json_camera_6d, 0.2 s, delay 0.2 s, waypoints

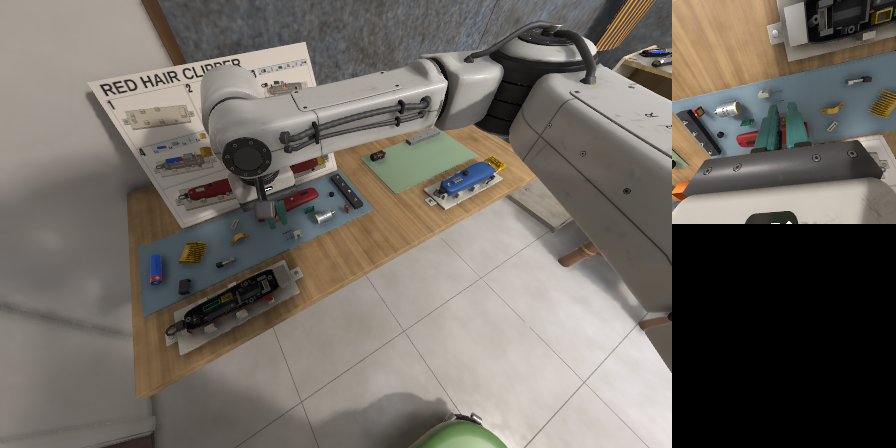R -121 -11 458, 0 58 82, -89 38 -27, 13. Base. Head -28 54. Camera 1294, 0 -58 -81
{"arm": {"position": [-0.121, -0.011, 0.458], "rotation": [0.465, 0.723, -0.511, -0.885, 0.380, -0.268], "gripper": 0.013}, "base": [0.000, 0.000, 0.000], "head": [-0.488, 0.950]}

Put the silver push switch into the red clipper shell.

{"arm": {"position": [-0.193, 0.102, 0.385], "rotation": [0.424, 0.736, -0.527, -0.906, 0.345, -0.246], "gripper": 0.008}, "base": [-0.001, 0.000, 0.000], "head": [-0.488, 0.950]}
